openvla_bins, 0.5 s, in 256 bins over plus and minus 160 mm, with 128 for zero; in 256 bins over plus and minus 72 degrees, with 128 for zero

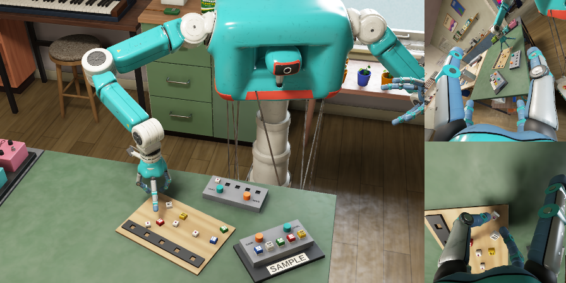R -173 145 1565, 2 79 62, 99 -9 8, 25, tips 0 -19 123, 96 0 109, 0 19 123, -95 0 110. L 504 -108 1416, -96 28 1, -17 -63 76, 126, tips 0 73 123, 73 0 123, 0 -73 123, -73 0 123. Base. Camera 1125, -2 -79 -62

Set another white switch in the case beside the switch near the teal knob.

126 139 136 128 127 127 51 128 128 128 128 128 128 128 128 128 128 128 128 128 128 128 128 128 128 255 128 128 128 128 128 128 128 128 128 128 128 128 128 128 128
